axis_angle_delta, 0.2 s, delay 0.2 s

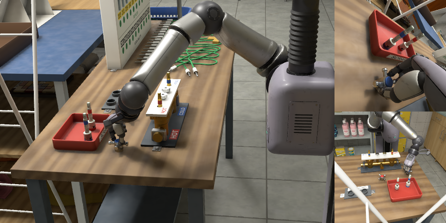R 533 17 824, 0 0 -100, 70 -71 0, 10, tips 13 24 104, 13 55 105, 5 37 58, -8 34 53. Base. Camera 168 1147 1495, 17 -88 -44, -99 -16 -6

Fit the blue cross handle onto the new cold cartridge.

position: -0.1 0.0 0.4; gripper: 0.0; thumb: 0.1 1.2 -0.3; index: 0.2 -1.2 -0.3; middle: 0.0 0.0 -0.3; ring: 0.0 0.0 -0.3
base: 0.0 0.0 0.0
